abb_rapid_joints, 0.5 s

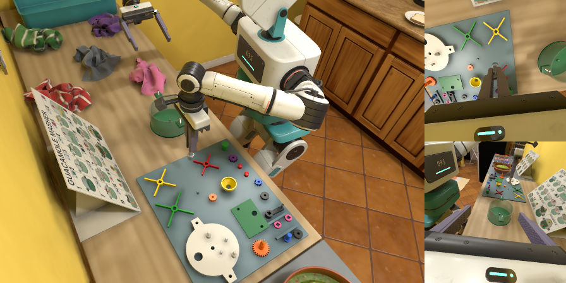R joints 124 57 -122 74 -8 89 -86, 464 -215 241, -16 89 -43, 98 17 0, 128. L joints 131 43 -116 86 -62 97 -136, 482 278 171, 0 0 -100, 12 -99 0, 9. Torso joints 292. Base. Camera 696 851 893, -29 -59 -75, -92 39 6
T_ROB_R: MoveAbsJ [124.0,56.8,-121.7,73.9,-7.6,89.0,-86.3], vmax, fine, tool0;
T_ROB_R: g_MoveTo 128.0;
T_ROB_L: MoveAbsJ [131.2,43.4,-116.0,85.6,-61.9,96.7,-136.0], vmax, fine, tool0;
T_ROB_L: g_MoveTo 9.3;
Set_torso [292.2];
Set_base [0.0,0.0,0.0];

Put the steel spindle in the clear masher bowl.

T_ROB_R: MoveAbsJ [124.0,56.9,-121.7,74.0,-7.6,88.9,-86.4], vmax, fine, tool0;
T_ROB_L: MoveAbsJ [132.4,24.7,-110.1,76.7,-53.0,98.9,-124.0], vmax, fine, tool0;
T_ROB_L: g_MoveTo 0.2;
Set_torso [293.5];
Set_base [-0.1,0.0,0.0];
